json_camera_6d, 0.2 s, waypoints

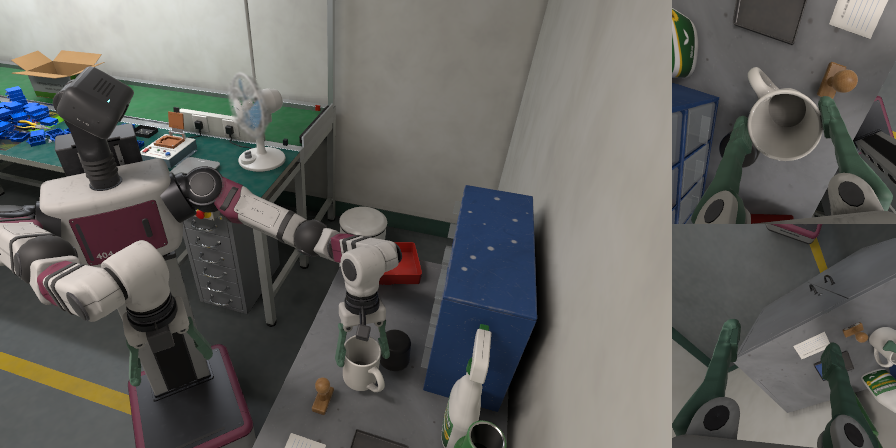R -274 230 731, 0 80 60, 90 -27 36, 100. L 56 272 920, 3 92 38, -97 12 -20, 82. Camera 1743, 0 -80 -61
{"right": {"position": [-0.274, 0.230, 0.731], "rotation": [-0.443, -0.544, 0.713, 0.896, -0.265, 0.355], "gripper": 0.100}, "left": {"position": [0.056, 0.272, 0.920], "rotation": [0.231, 0.368, -0.901, -0.973, 0.117, -0.201], "gripper": 0.082}}

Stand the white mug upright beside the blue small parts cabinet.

{"right": {"position": [-0.274, 0.229, 0.732], "rotation": [-0.442, -0.544, 0.713, 0.897, -0.265, 0.354], "gripper": 0.100}, "left": {"position": [0.076, 0.285, 0.904], "rotation": [0.333, 0.339, -0.880, -0.940, 0.187, -0.284], "gripper": 0.072}}
